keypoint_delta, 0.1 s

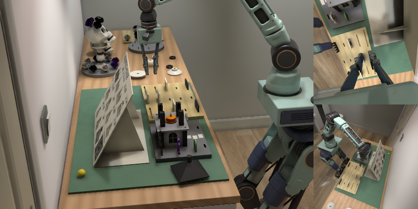R -50 708 1815, 0 100 0, -99 0 -12, 22. Base. Camera 918, -2 43 90, 100 4 0

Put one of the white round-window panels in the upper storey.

R492536536496500501497499500 B500500500
